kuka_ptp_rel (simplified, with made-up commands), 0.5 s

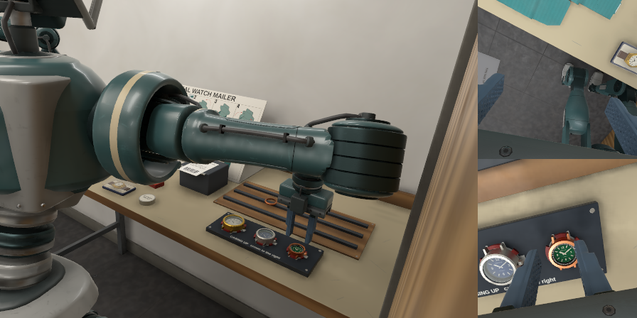R joints 64 105 -82 123 86 -72 34, 273 -458 55, 0 0 -100, -26 -97 0, 37. L joints -19 120 30 125 -63 80 -134, 341 293 225, 0 0 -100, 0 -100 0, 110. Torso joints 373. Base. Camera -388 -502 486, 89 27 -37, 32 -95 7

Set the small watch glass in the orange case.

R: PTP_REL {A1 3.03, A2 -21.92, A3 5.31, A4 -19.21, A5 -1.14, A6 -9.33, A7 1.69}
L: PTP_REL {A1 0.13, A2 -0.17, A3 -0.09, A4 0.14, A5 -0.10, A6 0.03, A7 0.04}
